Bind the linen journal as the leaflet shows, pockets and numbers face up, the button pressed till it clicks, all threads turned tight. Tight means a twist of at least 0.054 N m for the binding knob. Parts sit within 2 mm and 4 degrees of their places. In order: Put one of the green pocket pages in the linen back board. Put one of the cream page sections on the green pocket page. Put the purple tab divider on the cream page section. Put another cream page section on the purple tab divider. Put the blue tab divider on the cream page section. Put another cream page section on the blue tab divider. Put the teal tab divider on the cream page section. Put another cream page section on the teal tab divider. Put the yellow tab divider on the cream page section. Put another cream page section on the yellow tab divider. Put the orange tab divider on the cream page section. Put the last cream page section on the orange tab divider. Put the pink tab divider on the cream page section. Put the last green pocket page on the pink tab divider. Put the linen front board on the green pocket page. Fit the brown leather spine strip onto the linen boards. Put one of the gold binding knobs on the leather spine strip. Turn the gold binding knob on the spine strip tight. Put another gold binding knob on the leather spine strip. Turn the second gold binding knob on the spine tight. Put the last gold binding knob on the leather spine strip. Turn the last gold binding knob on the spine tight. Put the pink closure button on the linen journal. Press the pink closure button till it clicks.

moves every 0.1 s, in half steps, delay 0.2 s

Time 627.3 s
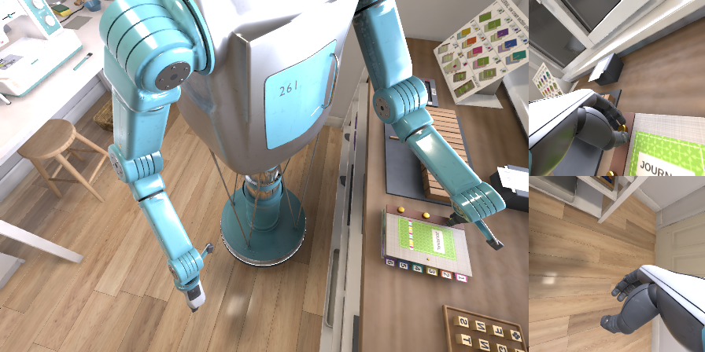C557 R440712279451584524540546421040t515519625i521574625m504575626e426613334 L634664318500600500413500450013t515467625i524439625m507439626e582601370

L499500502500594500500t501490497m500505498
L499500502499596502500
L500500500499598502500
L500500500499598502500e550490585
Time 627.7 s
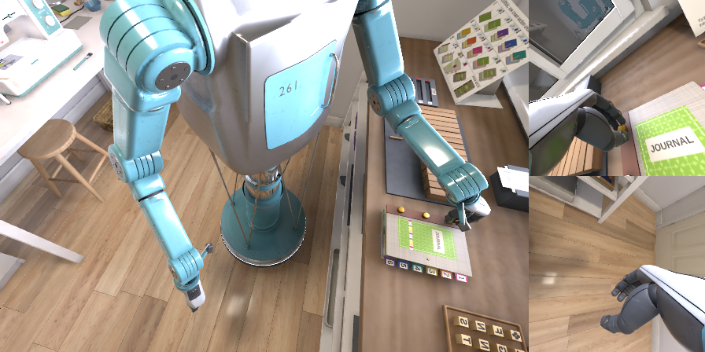C557 R440712280451584524540546421040t515519625i521574625m504575626e426613335 L634664318500600501401500511011t516465624i524439625m507440625e586610390

L500500500499596502500
L500500500499596502500
L500500500499594502500
L500500500499588502500t500493498
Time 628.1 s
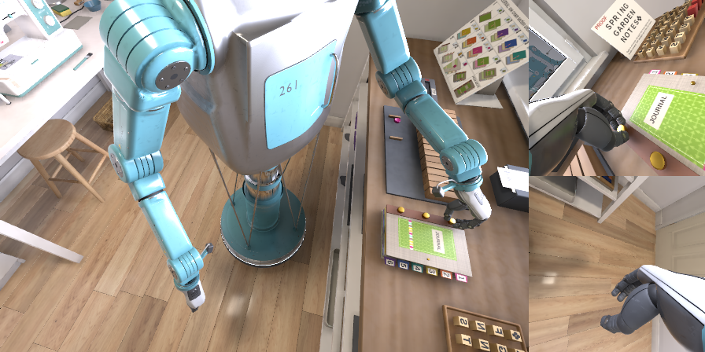C557 R440712280451584524540546421040t515519625i521574625m504575626e426613334 L634664318500600501427499569011t516465624i524440625m507439625e594607403

L500500500499560502500t500497499i500501499m500502499
L500500500499526502500t500501500i500499500m500499500
L498500499500482500500i500498500m500498500
L498500499500442500500t500501500i500498500m500498500
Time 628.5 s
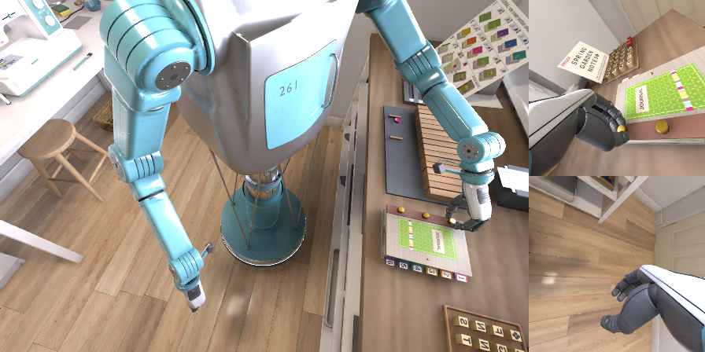C557 R440712279451584524540546421040t515519625i521574625m504575626e426613334 L634664318500600500473500596013t516467624i524439625m507439625e605599407

L498500499500418500500
L498500499500406500500m500499500
L500500500500400500500
L502500501501398498500e446524433
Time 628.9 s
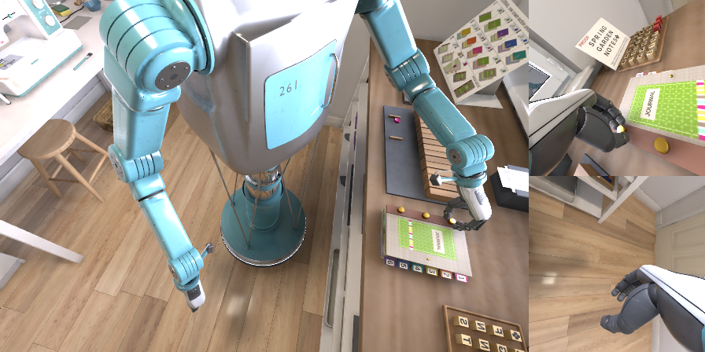C557 R440712279451584524540546421040t515519625i521574625m504575626e426613334 L634664318499600500434499575016t516468624i524438625m507437625e599604406

L503500500501400498500
L501498498500400497500
L500498500501400498500
L500498500501400498500
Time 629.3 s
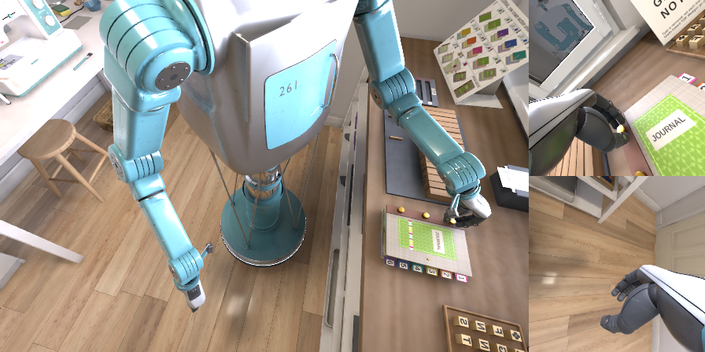C557 R440712279451584524540546421040t515519625i521574625m504575626e426613335 L634664318499600499401499512016t516468624i524437625m507436625e588609393

L500500500503420497500t500496500i500504500m500505500
L497498500504456498500
L499498502501484498500t500499500m499500500
Lt500499500i499500500m500502499
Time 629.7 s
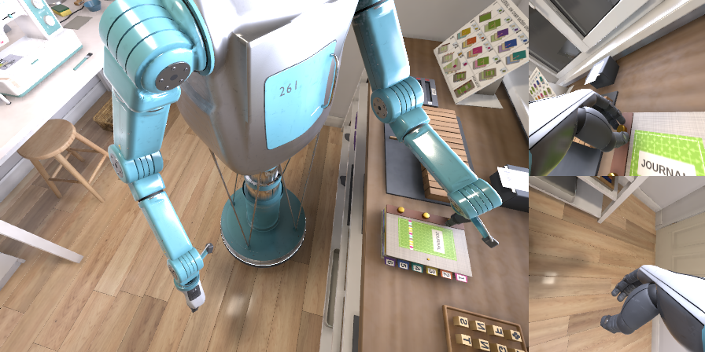C557 R440712279451584524540546421040t515519625i521574625m504575626e426613335 L634664318500600500413500450013t516466624i524439625m507438626e582601370

L500500500500522500500t500495498i499501499m500504498
L500500500502560501500e511540571
L499500502500588500500t500494498i500503499
L499500502500596500500t500493498
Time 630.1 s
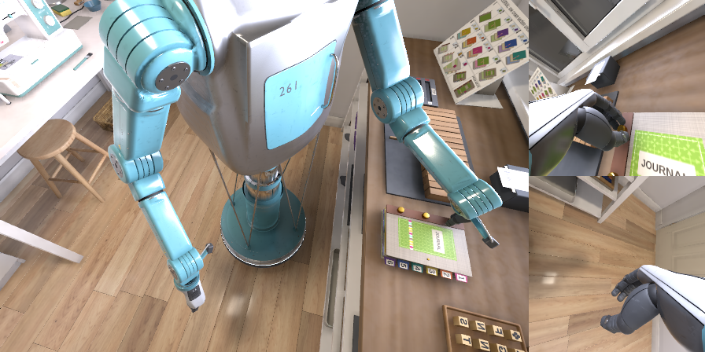C557 R440712279451584524540546421040t515519625i521574625m504575626e426613335 L634664318500600500408500460012t516466624i523439625m507439625e582602372

L499500502500598500500t500492498i500503499m499504498
L499500502500598500500t500491498i499504499m499505498e546498589
L502500501499598502500
L502500501499598502500
